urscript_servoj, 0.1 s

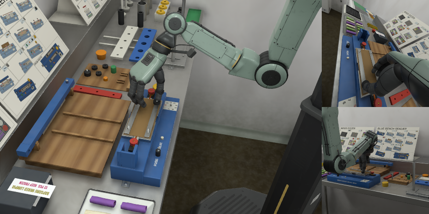R joints -37 0 115 28 -92 -46, 346 333 104, -1 -3 -100, 0 100 -3, 41, tips 33 23 149, 31 83 150, 9 83 150, -13 48 80. Torso joints 798. Base. Camera -379 912 855, 57 -50 -65, -63 -77 4
servoj([-0.6482, 0.0005, 2.0061, 0.4861, -1.6062, -0.8027])
rq_move(164)
set_thumb([0.033, 0.023, 0.149])
set_index([0.031, 0.083, 0.150])
set_middle([0.009, 0.083, 0.150])
set_ring([-0.013, 0.048, 0.080])
set_torso([0.798])
set_base([0.000, 0.000, 0.0000])

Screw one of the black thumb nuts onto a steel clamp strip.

servoj([-0.6399, -0.0135, 2.0237, 0.5036, -1.5861, -0.8112])
rq_move(197)
set_thumb([0.021, 0.037, 0.147])
set_index([0.030, 0.079, 0.149])
set_middle([0.008, 0.079, 0.148])
set_ring([-0.013, 0.048, 0.077])
set_base([0.000, 0.000, -0.0003])
